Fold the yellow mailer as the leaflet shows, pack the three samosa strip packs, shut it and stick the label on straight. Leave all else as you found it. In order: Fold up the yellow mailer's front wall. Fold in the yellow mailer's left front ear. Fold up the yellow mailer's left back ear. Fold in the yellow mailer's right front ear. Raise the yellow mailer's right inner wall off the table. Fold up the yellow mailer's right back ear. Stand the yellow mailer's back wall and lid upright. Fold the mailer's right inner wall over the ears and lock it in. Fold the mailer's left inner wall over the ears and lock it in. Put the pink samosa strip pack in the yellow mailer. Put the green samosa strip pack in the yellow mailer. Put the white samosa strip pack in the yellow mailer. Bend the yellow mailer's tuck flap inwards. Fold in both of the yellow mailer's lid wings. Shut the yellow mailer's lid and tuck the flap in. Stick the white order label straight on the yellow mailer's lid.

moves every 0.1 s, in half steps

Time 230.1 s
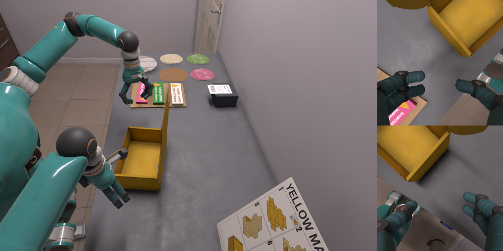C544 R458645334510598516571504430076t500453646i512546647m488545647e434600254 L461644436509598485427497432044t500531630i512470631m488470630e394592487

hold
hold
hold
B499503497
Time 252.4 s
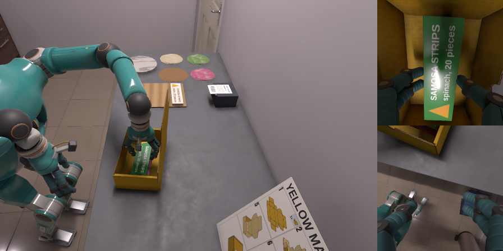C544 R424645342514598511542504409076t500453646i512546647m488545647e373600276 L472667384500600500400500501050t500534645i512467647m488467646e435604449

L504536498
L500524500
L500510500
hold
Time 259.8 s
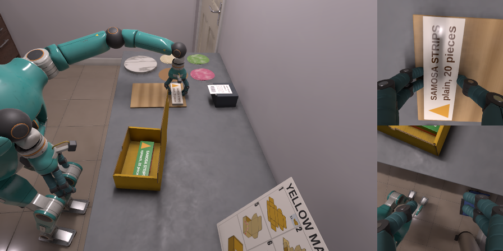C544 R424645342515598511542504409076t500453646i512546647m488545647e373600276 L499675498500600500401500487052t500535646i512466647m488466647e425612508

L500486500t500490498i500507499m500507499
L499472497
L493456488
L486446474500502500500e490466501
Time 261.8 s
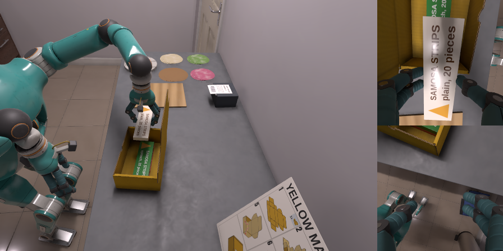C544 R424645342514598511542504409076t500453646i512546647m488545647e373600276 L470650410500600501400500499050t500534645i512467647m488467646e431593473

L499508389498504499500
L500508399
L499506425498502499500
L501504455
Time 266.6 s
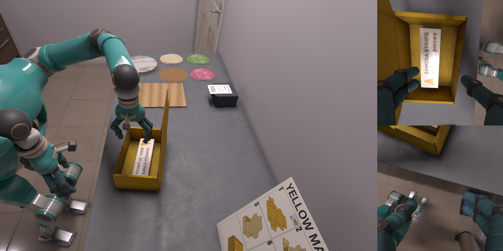C544 R424645342515598511542504409076t500453646i512546647m488545647e373600276 L465643385500600500400500501069t500544645i512458647m488458647e431592451

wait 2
Rt500499500i500501500m500502500
Rt500492502i500508502m500509502
Rt500482502i500518502m500514502
Rt500477500i500520501m500523500
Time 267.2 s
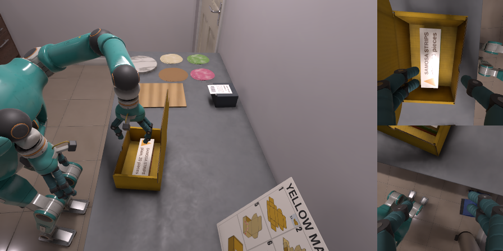C544 R424645342515598511542504409100t500441648i512558649m488556649e373600276 L465643385500600500400500501069t500544645i512458647m488458647e431592451

Rt500482498i500519498m500516499
Rt500490499i500512498m500514498
Rt500493499
Rt500496499
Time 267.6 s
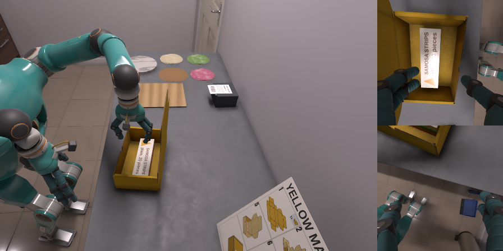C544 R424645342515598511542504409126t500425646i512573647m488574647e373600276 L465643385500600500400500501069t500544645i512458647m488458647e431592451

Rt500499499i500501500
R505496503498498499500t500509500i500491500m500491500 L500500507t500491500i500508500m500508500
R513488509497492498500t500512500i500488500m500488500 L498498521498496499500t500488500i500512500m500512500
R531472518493484493500t500511500i500489500m500489500 L500496543494492498500t500488500i500512500m500512500
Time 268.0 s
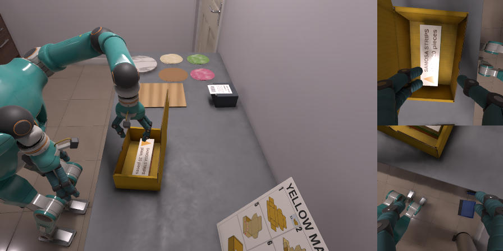C544 R425643343515598511545503411117t500432646i512566647m488566647e375599277 L465643386500600499400500499057t500537646i512463647m488463647e431591453

R552456530486474488500t500509499i500490499m500490499 L499492567487490498500t500490500i500511500m500511500e498484593
R564444540483466486500t500507500i500489500m500489500 L500490587484488499500t500493499i500505499m500505499
R571438545479462484500t500506500i500489500m500489500 L499490598482486498500t500497500i500503500m500503500
R577436544479460484500t500506500i500488500m500488500 L499490603482484498500t500495499i500505499m500504499
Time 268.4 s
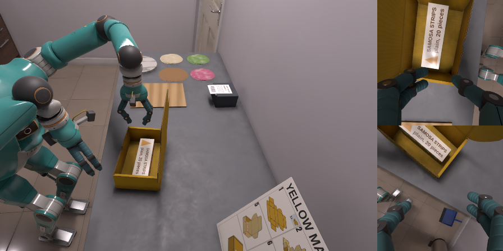C544 R441630352525597502567485427092t500443646i512551647m488552647e389594287 L465641407504599486401502488038t500527645i512473646m488472646e429590477

R578434545479458484500t500507500i500488500m500489500e556468564 L499488603482484498500t500487497i500510498m500510498
R575434545481460482500t500507500i500489500m500489500 L506490595482486498500t500498500i500502500m500502500
R574434544479460481500t500508500i500488500m500488500 L517490586482484498500t500504501i500498501m500499501e462512590
R575436543479460481500t500509500i500488500m500488500 L535490574482484498500t500507502e467512567
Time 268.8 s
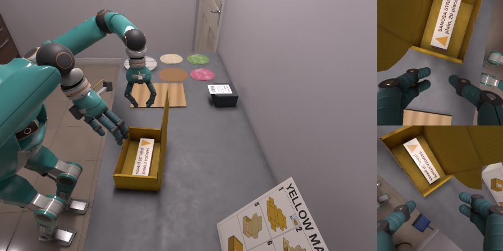C544 R458615362537593498583466455069t500452646i512537647m488538647e401588301 L468638427509596473403502476032t500524645i512476646m488476646e421592501

R578436542481460482500t500509500i500488500m500488500 L552492563482484498500e478518548
R578438542481460482500t500509500i500494500m500489500 L568494550482484498500e492522526
R575436543479458481500t500510500i500495500m500495500 L580490534483484496500e504516505
R578444535481464485500t500512500i500496500m500496500 L580494520483486496500e514512490
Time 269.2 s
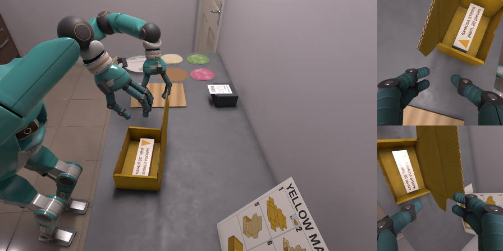C544 R476601371549587498586451488048t500463646i512529647m488527647e407583316 L484636437514591462407500465035t500526646i512475647m488475647e419596508

R584460525488474489500t500512500 L572498504486488496500
R575486514493486493500t500506499i500494499m500494499 L553502489491492496500
R553514504496494495500t500503500i500499500m500499500 L527506470496496499500
R530536498t500502500 L508508460498498499500
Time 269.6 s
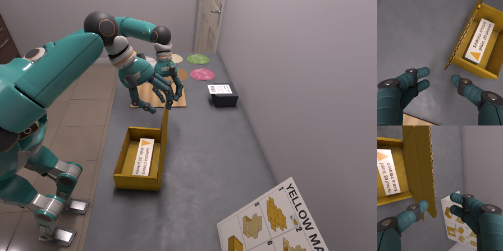C544 R489599374553585498585447498036t500472646i512524646m488524646e412582327 L493637434517589457408499460035t500526646i512475647m488475647e423598503

R511546498t500502500 L498510456
R501546498 L498510460
R498538499 L499508466
R500526500 L499506476
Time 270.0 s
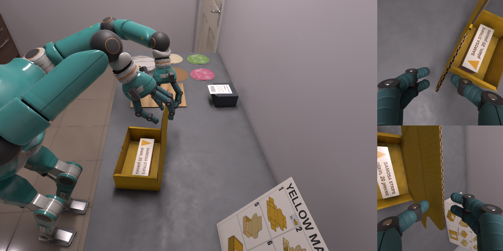C544 R491609374553585498585447498035t500473646i512525647m488525647e413587324 L493639425518589457408499460035t500526646i512475647m488475647e426599498

R500512500
hold
hold
hold
Rt500505500i500495500m500495500 Lt500495500i500505500m500505500
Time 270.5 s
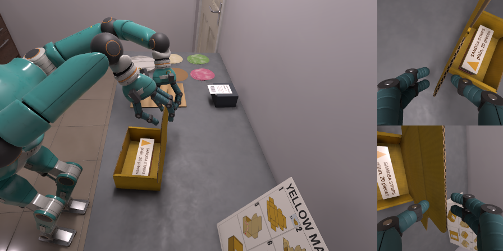C544 R491610374553585498585447498035t500473646i512525647m488525647e413588323 L493639424518588457408499460035t500526646i512475647m488475647e426599498

hold
Rt500505500i500495500m500495500 Lt500495500i500505500m500505500
Rt500505500i500495500m500495500 Lt500495500i500506500m500505500
Rt500505500i500495500m500495500 Lt500495500i500505500m500505500
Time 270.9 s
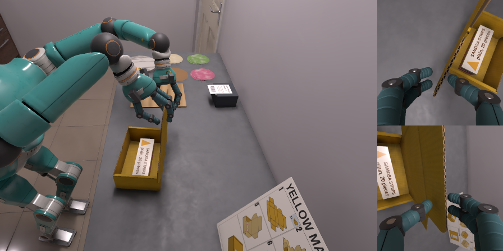C544 R491610374553585498585447498024t500479646i512520647m488520647e413588323 L493639424518588457408499460023t500521646i512480647m488481647e426599498

Rt500505500i500495500m500495500 Lt500495500i500506500m500505500
Rt500505500i500494500m500494500 Lt500495500i500506500m500505500
Rt500505500i500495500m500494500 Lt500495500i500506500m500505500
Rt500505500i500494500m500494500 Lt500495500i500506500m500505500
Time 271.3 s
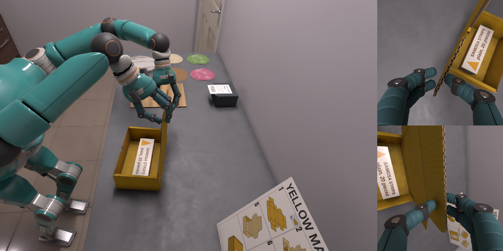C544 R491610374553585498585447498011t500485646i512514647m488513647e413588323 L493639424518588457408499460011t500514646i512487647m488486647e426599498

Rt500505500i500494500m500494500 Lt500495500i500506500m500505500
Rt500505500i500494500m500494500 Lt500495500i500506500m500505500
Rt500503500i500494500m500494500 Lt500499499i500503499m500501499
Rt500505498i500496498m500496498 Lt500491496i500506497m500508497
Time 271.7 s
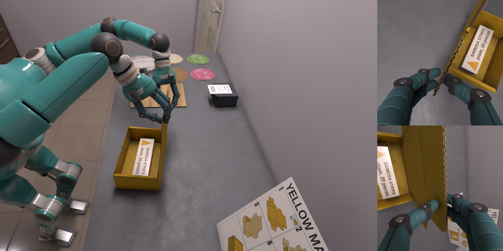C544 R490610374553585499585447498003t500489646i512509648m488509648e413588323 L493639424518588457408499460004t500511646i512493647m488488648e426599498

R500500500t500514493i500490495m500489494 Lt500482491i500511494m500515493
Rt500522487i500484491m500483490 Lt500476486i500515491m500520490
Rt500523486i500483490m500482490 Lt500478487i500513493
R497498501501500496500t500523487i500482491m500482491 Li500514493m500520490
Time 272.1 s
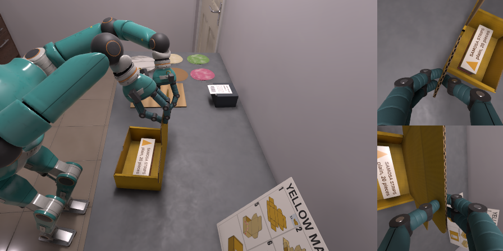C544 R491610374553585499585447498000t500491644i512507646m488507646e414588323 L493639424518588457408499460000t500508644i512497644m488490646e426599498

R491500503501500491500t500522488 Lt500479488m500520491
R479504506499500483500
R468508508498500470500
R461514508498500463500
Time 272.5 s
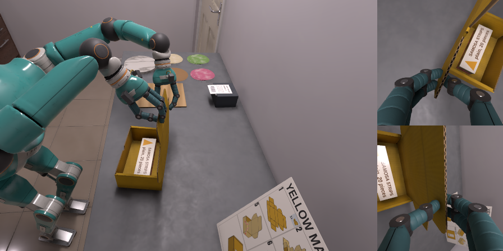C544 R487611375564577498577436498000t500492644i512507646m488507646e411588316 L493640424518589457408499460000t500508644i512497644m488490646e426599498

R464522507500500464500 L501498498499500502500
R471536507500498464500 L504498498
R479552506498498463500 L505498496499498504500
R491566503499498466500t500517491i500478489m500479489 L505496496i500512494m500521490
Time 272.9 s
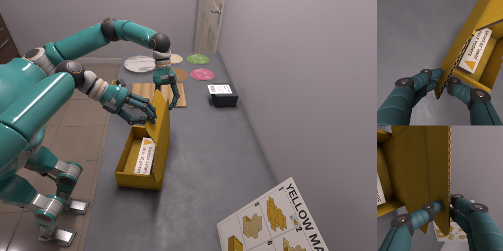C544 R480615375584554498554416498000t500497642i512510647m488510647e407591307 L493640425517589457408498460000t500509645i512498644m488489647e427599497

R502578504499500468500t500513493i500476488m500476488 L507498497499500504500
R511574502498500474500t500515491i500478489m500478489 L507498500498500506500
R512558503498498482500t500518489i500480490m500479490 L504500501500500507500i500515492m500517492
R508536503498498492500t500521487i500482492m500481491 L504500501500500507500
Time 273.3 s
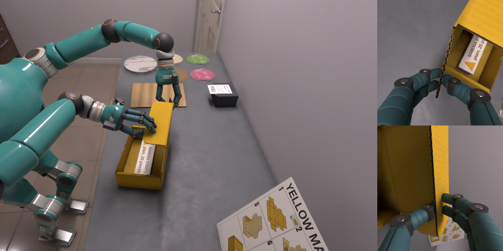C544 R481626375594534498534406499000t500493644i512509647m488509647e410600304 L494639424514589457409495460000t500508644i512496645m488492646e428599495

R503522502500500500500e504504505 L506500499500500507500
L506500499500500507500
L507500500501500506500
hold
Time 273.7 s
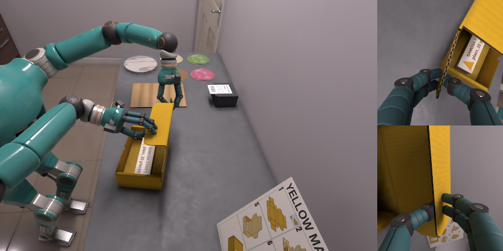C544 R481627375595532498532405499000t500493644i512509647m488509647e410600305 L495639425509590457409490460000t500509645i512497645m488491646e429600491

L503500499499500502500
Rt500523486i500483493m500481492
hold
hold
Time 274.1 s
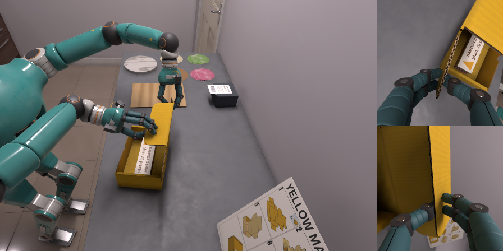C544 R481627375595532498532405499000t500493644i512510647m488510647e410600305 L495639425508590457409489460000t500509645i512497645m488491646e430600491

R501508503499500509500t500512493i500491496m500490496 L500500500501498498500
R495500504498500513500t500499500i500499500m500499500 L498500499501498496500
R492492502499500516500t500498500i500501500m500501500 L497500501499500494500
R491486503501500517500t500498500i500502500m500503500 L496500499499500494500
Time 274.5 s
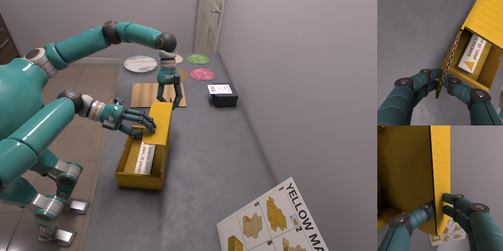C544 R480625376592539498539408499004t500491645i512511647m488511648e409598305 L495639425511590457409493460000t500509645i512497645m488491646e429600493

R489482502502500516500t500497500i500503500m500504500 L496500499
R486478500500500514500t500492500i500507499m500507499 L496500499501500496500e491490511
R469468499500500514500t500485501i500515499m500515499 L496500499499500494500
R452460499500500514500t500486500i500515498m500515498 L494498501499498494500
